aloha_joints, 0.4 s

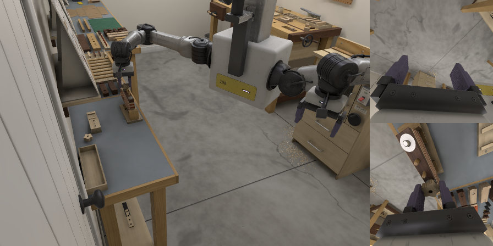R joints 85 91 -78 124 -86 95 162, 354 -458 149, 0 1 -100, 78 -63 0, 35. L joints 10 114 11 123 122 -94 35, 322 410 316, 0 0 -100, 0 -100 0, 94. Torso joints 358. Base. Camera 1080 531 784, -62 -52 -59, -65 76 2
[0.180, 1.995, 0.200, 2.153, 2.134, -1.643, 0.609, 1.00, 1.478, 1.587, -1.366, 2.159, -1.502, 1.661, 2.826, 0.38, 0.358, 0.000, 0.000, 0.000]

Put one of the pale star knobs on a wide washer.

[0.180, 1.995, 0.200, 2.153, 2.134, -1.644, 0.609, 1.00, 1.477, 1.587, -1.368, 2.160, -1.504, 1.659, 2.827, 0.53, 0.358, 0.000, 0.000, 0.000]
